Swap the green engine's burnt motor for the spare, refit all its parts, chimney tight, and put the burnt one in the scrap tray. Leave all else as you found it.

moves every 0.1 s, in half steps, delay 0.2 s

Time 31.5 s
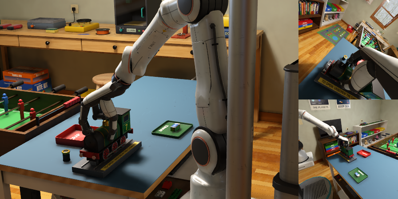C518 R454649628500600500410500543053t521526677i534600679m509601678r486557594l470556585e531531541

Rt501514498i499491498m500494498r500500497l500500497
R502498498t501523496i499487497m500490496r500500496l501500496
R502488500t502525495i498486497m500488496r500500496
R502472500t502525495i498486497m499487496r500500496l501501496
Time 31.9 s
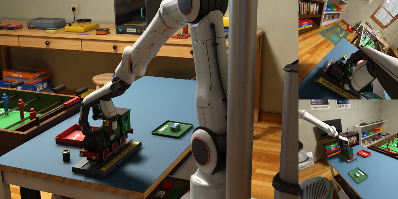C518 R454649628500600500410500543049t521528676i534599678m509599678r486557592l470556583e531531541

R502446500r500500496
R500424500r500501496l501501497
R500406500m500488496r500501496l500501497
R502396506
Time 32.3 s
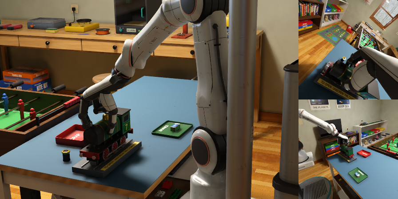C518 R454641628500600500410500543048t521529676i534598678m508598678r486557587l470557578e532531538

R512402529r499501496l500501497
R523418556
R531442582r499501497l500501497
R534466596
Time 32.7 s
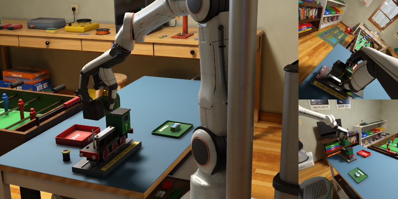C518 R455620632500600501410500543048t521529677i534598678m509598678r486558582l470558574e535530533

R537484601r500502499l500501499
R537494601
R537504601
R536514599r499502499
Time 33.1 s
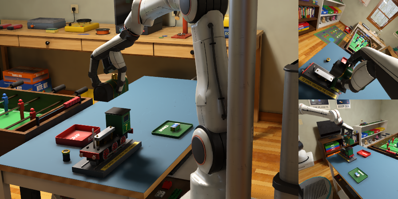C518 R462614653500600499409500543048t521529677i534598678m509598678r486559580l469559572e532532545

R536526597
R536538593
R531552584
R528566576
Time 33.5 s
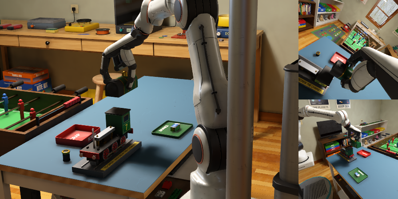C518 R470619674500600499409501542048t521529677i534598678m509598678r485561579l469560572e529539564

R523582560
R518590547
R513600533
R508602521
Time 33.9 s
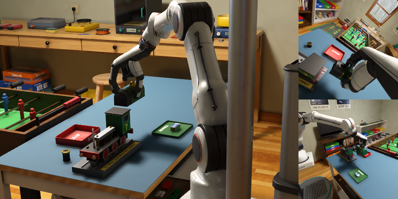C518 R476635690500600499409501542048t521529677i534598678m509598678r485561579l469560572e529549580

R505600510
R502592504
R500572500
R500546498
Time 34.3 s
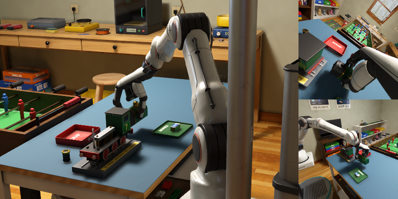C518 R478657695500600499410501543048t521529677i534598678m509598678r485561579l469560572e528558589

R500526496
R500514496
R500504496t501526494
hold
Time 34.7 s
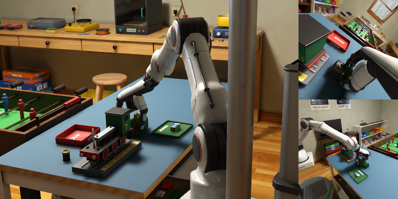C518 R478668695500600500410500543048t521529677i534598678m509598678r485561579l469560572e528561592

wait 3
R500496498
hold
R498494496
hold
hold
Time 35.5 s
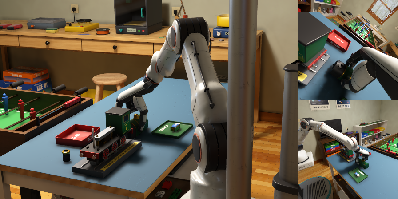C518 R478668695500600500410500543048t521529676i534598678m509598678r485561579l469560572e528561592

hold
R502500498t501519497i499490498m500491498
Rt500507499i500497499m500497499
Rt500499500i500501500m500501500
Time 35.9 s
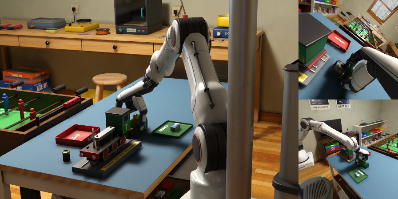C518 R477668695500600500410500543048t521529676i534598678m509598678r485561579l469560572e527561592

R500496498t500499500i500501500
Rt500498500i500502500m500501500
R500494498t500498500i500502500m500502500
R502484498t500495500i500507500m500507500r500499502l500499502
R502472496t500494500i500509500m500509500r500500505l500500504
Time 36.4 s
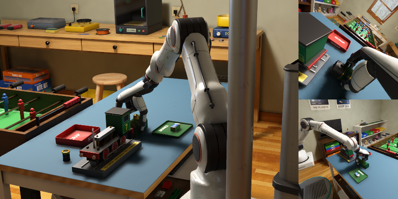C518 R477668695500600500410500543054t521525677i534601678m509601678r485561579l469560572e527561592

R502448496t500497500r500498505l500498505
R500426496t501501500r501496506l501497508
R497406490r500497506
R494398480r500500503l502498504
